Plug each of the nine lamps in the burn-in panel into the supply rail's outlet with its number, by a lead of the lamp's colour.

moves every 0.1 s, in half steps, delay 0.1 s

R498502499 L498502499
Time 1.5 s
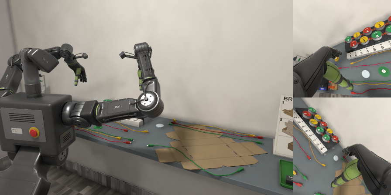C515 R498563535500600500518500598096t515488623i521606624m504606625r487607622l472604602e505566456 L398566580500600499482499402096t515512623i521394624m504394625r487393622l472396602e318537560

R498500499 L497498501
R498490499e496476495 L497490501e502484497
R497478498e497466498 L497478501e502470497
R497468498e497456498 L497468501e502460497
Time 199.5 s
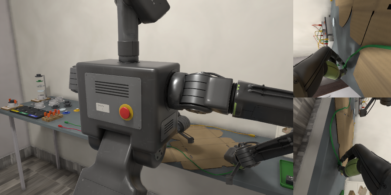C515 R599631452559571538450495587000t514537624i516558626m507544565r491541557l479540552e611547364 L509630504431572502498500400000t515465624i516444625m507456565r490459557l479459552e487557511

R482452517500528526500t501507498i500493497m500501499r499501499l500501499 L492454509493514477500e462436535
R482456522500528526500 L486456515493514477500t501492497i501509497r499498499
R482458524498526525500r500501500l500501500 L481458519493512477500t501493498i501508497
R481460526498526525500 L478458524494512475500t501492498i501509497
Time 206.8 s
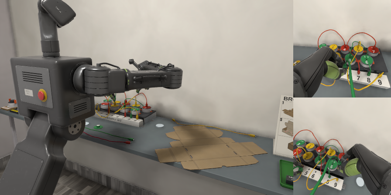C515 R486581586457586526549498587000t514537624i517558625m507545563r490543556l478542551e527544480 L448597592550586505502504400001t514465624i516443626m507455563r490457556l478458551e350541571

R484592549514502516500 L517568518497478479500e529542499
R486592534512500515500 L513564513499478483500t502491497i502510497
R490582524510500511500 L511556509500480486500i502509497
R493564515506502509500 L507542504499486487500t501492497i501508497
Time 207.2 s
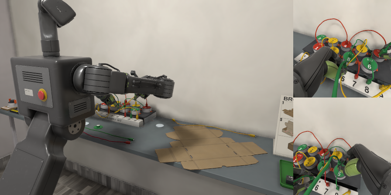C515 R481599599446578533549497587000t514537624i517558625m507545562r490543556l478542551e519557487 L452611596561578512519501402001t514465624i516443626m507455563r490457556l478458551e356552571

R497546508506502506500t503514495i502486495r500501499l500500499e486518508 L502530501499492490500
R499524502t503512496i501488496 L498516499500496496500t501492498
Rt502507498i500493498
R500502496500500500500m500500501
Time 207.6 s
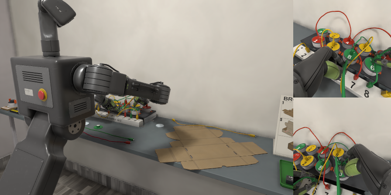C515 R480608601443574536549496587000t515537624i517558626m507545562r490543556l478542551e516563488 L454618598565574517526498404001t514465624i516443625m507455563r490457556l478458551e357559570

Rr500499501l501500501 L501500498
hold
hold
hold
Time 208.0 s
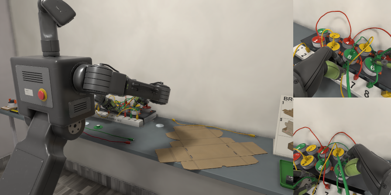C515 R480609601443573536549496587001t515536624i516559626m507545563r490543556l478541551e516563488 L454618598565574517527498404001t514465624i516443625m507455563r490457556l478458551e358559570

hold
R499500497 L501498498
hold
hold
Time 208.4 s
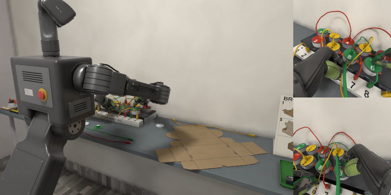C515 R480609601443574536549496587001t515536624i516559626m507545563r490543557l478542551e516563488 L454618598565574517527498404001t514465624i516443625m507455563r490457556l478458551e358559570

hold
hold
hold
hold
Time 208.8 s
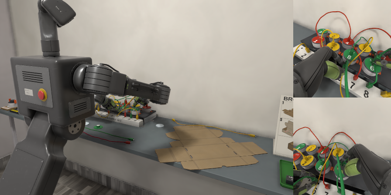C515 R480608601443574536549496587001t515536624i516559626m507545563r490543557l478542551e516563488 L454618598565574517527498404001t514465624i516443625m507455563r490457556l478458551e358559570

hold
hold
R502504497497500498500 L499506497497500501500
R505508496494500499500 L499512494494500501500
R503510495497500498500 L499514494
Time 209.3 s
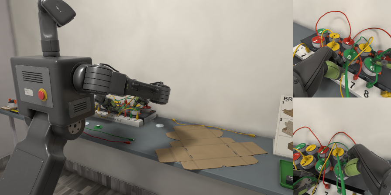C515 R481609601443574535549497587001t515536624i516559626m507545563r490543557l478542551e516563489 L454618598565574516527497404001t514465624i516443625m507455563r490457556l478458551e358559570

R500512496498500499500 L500512496
R499512497 L501512498t502492497i501507498
R498510499 L500512500
R499508497 L499508497
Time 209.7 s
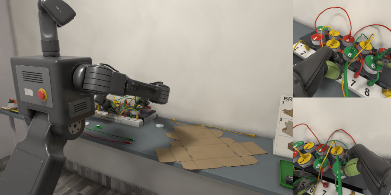C515 R481611601443575534549498587001t515536624i516559626m507545563r490543557l478542551e515563489 L454621597565575515526496404001t514465624i516443625m507455563r490457556l478458551e358560569

Lt501492498i501508498
Rt500508498i501491497 L499506497499500502500t501490497i502510497
Rt501510497i502489496 Lt501488497i502512496
Rt500512496i502488495 Lt501487496i502514495
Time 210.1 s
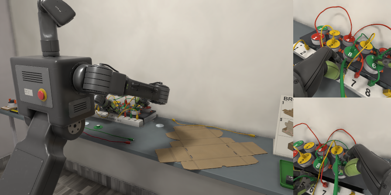C515 R481611601443575534549498587000t515536624i516559626m507545563r490543557l478542551e515564489 L454621597565575515527496404001t516464624i516442626m507455563r490457556l478458551e358560569

Rt501514495i502487495r499501499 Lt501485495i502516494
Rt501515494i502485494 Lt502484494i503517493
Rt501517494i503483494 Lt501483494i503518493
R498504499498498496500t503525489i505475489 L501504494507502504500t503475489i505526488
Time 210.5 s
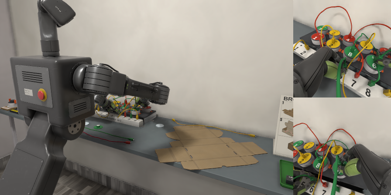C515 R481612601443575534549498587000t515537624i516558625m507545563r490543556l478541551e515564489 L454621597565575515527496404000t516464624i516443626m507455563r490457556l478458551e358560569

R497506501498494492500t503528488i505473487 L503506492518504513500t503473487i506528486e521494504
R497514501501492491500t503528487 L503514492519506514500t503472487e522498502
R498522496505490492500m500500499 L501522494515510510500i506529486e507502500
R496532495507488493500i505473486 L499532494510512506500e501504498
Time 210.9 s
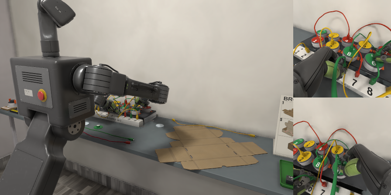C515 R481612601446578532546496589000t516537624i517558625m507545563r489543556l478542551e515563490 L454621597560577521524507403000t516463623i516443626m507455563r490457556l478458551e361560570

R498540496506488494500 L498540496508514505500e498504499
R498538496503490495500 L498540496504510505500t501475489i506530485l500500499e498506499
R498536496499496497500 L498534496500504504500
R498524499491506504500 L500522496492496502500
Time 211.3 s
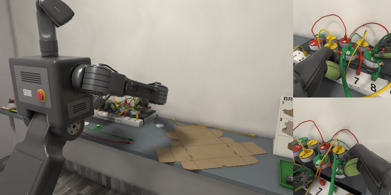C515 R481613600446577533538488592000t517539623i516559625m507545562r489543556l478542551e514565490 L454623597560577522516516403000t519461623i516442626m507455563r490457556l478458551e361561569

R500508500484514507500 L502504497485486498500
R500504500485514505500 L502502497485486498500
L500502496
hold
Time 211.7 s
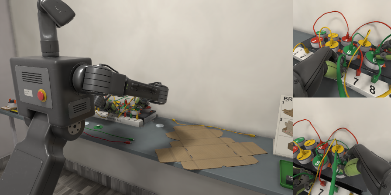C515 R481613601446578532545495589000t517539623i516559625m507545562r489543556l478541551e514564490 L454623597560577521523509403000t517463623i516442626m507455563r490457556l478458551e361561569

R499506497 L500504496
hold
hold
hold
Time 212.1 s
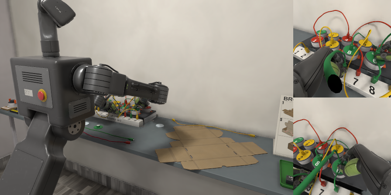C515 R481613601446578531546496589000t516539623i516559625m507545562r489543556l478541551e514564490 L454623597560578521523508403000t517462623i516442626m507455563r490457556l478458551e361561569

R499506497500500500500 Li506531485
R500508496509496501500t503530485i506469484l500500499 L500502496500500500500t501477490i505527487m500500501r500500501l500500501
R500512493519490500500t504530485i507468484e508506486 L501502498t499490496i502513494m500500502r500500502l501501503
R498518492518488497500 L501502498t499503500i500499498m500500506r500501505l501502507
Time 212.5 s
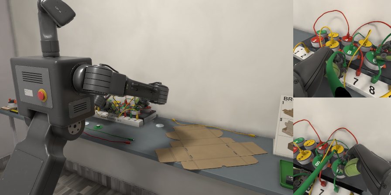C515 R481613601445577533545493589000t517539623i516559625m507545562r489543556l478542551e515565489 L454623597560578521523508403000t517463623i516442626m507455563r490457556l478458551e361561569

R497524493510488495500 Lt498507501i499494499m500501509r500502508l501502505
R495530492507486493500 Lt499508501i499494500
R494534494507488493500 Lt499507501i499495500l500500502
R496534495502492497500i507467483e494508501 Lt500503501i500498501m499500502r500500502
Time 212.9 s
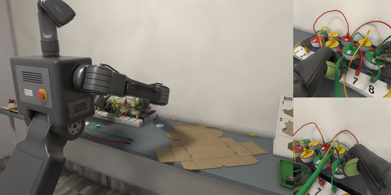C515 R481614600444574537536482592000t519540623i516559625m507545562r489543556l478541550e515565488 L454623596560578521523508403006t515468624i515438625m507456572r490459564l478461557e361561569

R496532495496498500500e496500502 Lr500501501
R496522495489506503500e501486506 Lt500499500i500501500m500500501r500501501l501500502
R496510495484512507500e504484505
R497502498483516508500e502492504
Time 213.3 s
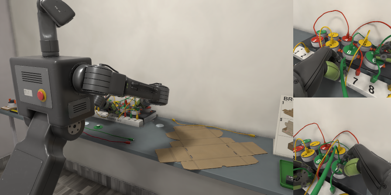C515 R481614600444574537535481592000t521540623i516560625m507545562r489543556l478541550e515564489 L454623596560578521523508403010t515471625i515435626m506456574r490460566l478461558e361561569

R497502498488512504500
R498502496
hold
hold
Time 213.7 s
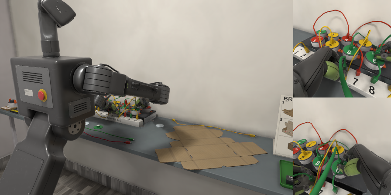C515 R481614601444575536543489590000t519540623i516559625m507545562r489543556l478541550e516564489 L454623597559578521523508403009t515470624i515436625m507456574r490460566l479461559e361561569

hold
R496502500t502526488i506471487
R496498502t500511496i502487496
R495498504t500499500i500501500
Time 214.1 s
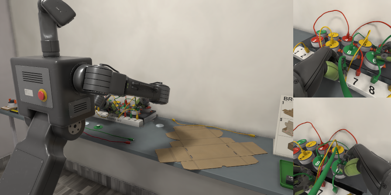C515 R481614601444575536543489590000t519539623i516559625m507545562r489543556l478541550e516564489 L454623596559578521523508403009t515470624i515436625m507456574r490460566l479461559e361561569

R494496506t500498500i500503500
R497486505495500504500t500497500i499505500
R497476505489500507500t501498499
R498474503487500506500
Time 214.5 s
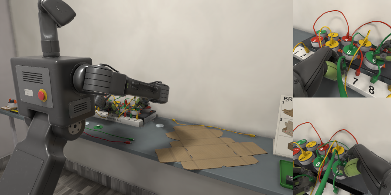C515 R481612601444575534543492590003t517535624i516562626m507545562r489543556l478541550e515562490 L454623596559578521523508403009t515470624i515436625m507456574r490460566l479461559e361561569

R498478499490500505500e500472512
R498488496
R499496497t498497501m500499505r500498503l500499503
Rm500499504r500499503
